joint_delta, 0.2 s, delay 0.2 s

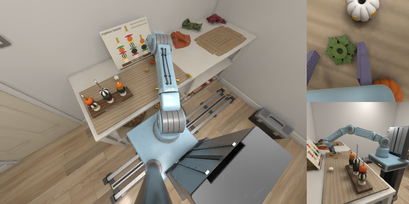R joints 31 70 9 56 -64 96 -67, 569 -356 35, -50 -23 -84, -42 91 1, 66. Torso joints 554. Camera -8 147 702, 37 -27 -89, -58 -81 0

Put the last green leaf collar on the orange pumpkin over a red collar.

R501514497480499502491500
